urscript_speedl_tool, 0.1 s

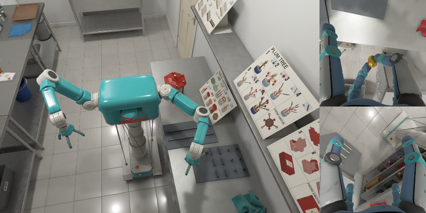R -557 1168 613, 0 100 0, 99 0 17, 126, tips 0 -73 123, 72 0 123, 0 72 123, -72 0 123. L 203 1282 480, -1 100 0, 89 0 -46, 12, tips 0 13 122, 85 0 118, 0 -13 122, -75 0 122. Base. Camera 2451, 0 81 59, 100 0 0

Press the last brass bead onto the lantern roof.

speedl(in_tool([0.000, 0.000, 0.000, 0.00, 0.00, 0.00]), a=5) # right
rq_move(0) # right
set_thumb([0.000, 0.000, 0.000]) # right
set_index([0.000, 0.000, 0.000]) # right
set_middle([0.000, 0.000, 0.000]) # right
set_ring([0.000, 0.000, 0.000]) # right
speedl(in_tool([0.000, 0.000, 0.000, 0.00, 0.00, 0.00]), a=5) # left
rq_move(255) # left
set_thumb([0.000, 0.000, 0.000]) # left
set_index([0.000, 0.000, 0.000]) # left
set_middle([0.000, 0.000, 0.000]) # left
set_ring([0.000, 0.000, 0.000]) # left
set_base([-0.245, 0.000, 0.00])
